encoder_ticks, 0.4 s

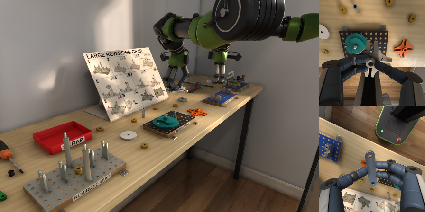R joints -21 -23 113 -40 -85 -96, 330 -200 954, 0 -1 -100, -48 87 0, 13, tips 0 -16 129, 12 15 130, -12 15 130. L joints -28 2 89 37 -77 108, 420 -32 948, 0 1 -100, -10 -99 -1, 11, tips 0 14 128, 12 -15 130, -12 -14 131. Torso joints 835. Base. Camera -19 660 1177, 57 -75 -35, -79 -61 2
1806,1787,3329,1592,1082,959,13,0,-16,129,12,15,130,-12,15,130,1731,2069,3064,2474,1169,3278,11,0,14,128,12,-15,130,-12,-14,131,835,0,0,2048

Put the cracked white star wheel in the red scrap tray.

1805,1787,3330,1592,1081,959,0,0,-10,126,12,11,128,-12,10,128,1728,2059,3083,2460,1197,3330,0,0,11,127,12,-11,128,-12,-10,129,835,0,0,2048
